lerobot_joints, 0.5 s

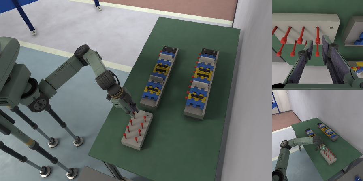R joints -50 98 67 109 91 90 139, 757 -70 119, 40 -15 -91, 33 94 -1, 22. Torso joints 586. Base. Camera 874 -586 1035, -9 58 -81, 100 3 -9
{"j1.pos": -50.2, "j2.pos": 97.7, "j3.pos": 66.8, "j4.pos": 109.3, "j5.pos": 91.1, "j6.pos": 90.2, "j7.pos": 138.8, "grip.pos": 18, "t1.pos": 585.6, "forward.pos": 0.0, "left.pos": 0.0, "turn_left.pos": 0.0}

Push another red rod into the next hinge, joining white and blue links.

{"j1.pos": -50.1, "j2.pos": 97.0, "j3.pos": 66.5, "j4.pos": 109.4, "j5.pos": 91.6, "j6.pos": 90.6, "j7.pos": 139.3, "grip.pos": 6, "t1.pos": 586.7, "forward.pos": 0.0, "left.pos": 0.0, "turn_left.pos": 0.0}
